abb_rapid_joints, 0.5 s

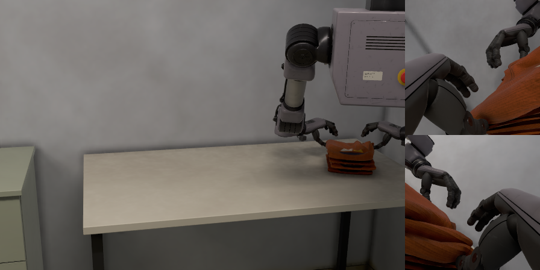R joints 26 4 65 85 -60 -85, 624 -85 99, 37 60 -71, 38 59 71, 50, tips 15 14 124, 23 79 125, 5 79 125, -14 80 121, -35 80 110. L joints 31 4 55 87 -62 -91, 637 76 96, 36 -61 -70, -35 61 -71, 45, tips 15 -17 125, 23 -77 126, 5 -77 126, -13 -77 122, -34 -78 109. Torso joints 528. Base. Camera -1541 258 730, 95 16 -28, 17 -99 1
T_ROB_R: MoveAbsJ [25.6,4.5,64.5,84.7,-60.1,-84.7], vmax, fine, tool0;
T_ROB_R: g_MoveTo 49.8;
T_ROB_R: Set_thumb [15.2,14.4,124.3];
T_ROB_R: Set_index [23.4,79.5,125.2];
T_ROB_R: Set_middle [5.0,79.0,125.4];
T_ROB_R: Set_ring [-13.8,80.2,121.4];
T_ROB_R: Set_little [-35.0,80.3,109.8];
T_ROB_L: MoveAbsJ [31.0,3.8,55.0,86.6,-62.0,-90.7], vmax, fine, tool0;
T_ROB_L: g_MoveTo 45.1;
T_ROB_L: Set_thumb [15.0,-16.6,124.5];
T_ROB_L: Set_index [23.2,-76.8,125.6];
T_ROB_L: Set_middle [5.0,-76.7,125.8];
T_ROB_L: Set_ring [-13.5,-77.2,121.9];
T_ROB_L: Set_little [-34.5,-77.6,109.2];
Set_torso [528.1];
Set_base [0.0,0.0,0.0];

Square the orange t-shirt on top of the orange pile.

T_ROB_R: MoveAbsJ [25.7,3.4,64.7,83.5,-59.6,-84.2], vmax, fine, tool0;
T_ROB_R: g_MoveTo 49.9;
T_ROB_R: Set_thumb [14.9,14.4,124.2];
T_ROB_R: Set_index [23.7,79.0,125.2];
T_ROB_R: Set_middle [5.0,78.9,125.4];
T_ROB_R: Set_ring [-14.3,80.8,121.4];
T_ROB_R: Set_little [-34.9,81.0,109.8];
T_ROB_L: MoveAbsJ [30.6,2.6,56.1,85.3,-61.4,-89.9], vmax, fine, tool0;
T_ROB_L: g_MoveTo 45.0;
T_ROB_L: Set_thumb [15.3,-16.4,124.5];
T_ROB_L: Set_index [23.2,-76.2,125.6];
T_ROB_L: Set_middle [5.0,-76.1,125.8];
T_ROB_L: Set_ring [-13.7,-77.2,121.9];
T_ROB_L: Set_little [-34.6,-77.8,109.2];
Set_base [-0.1,0.0,0.0];
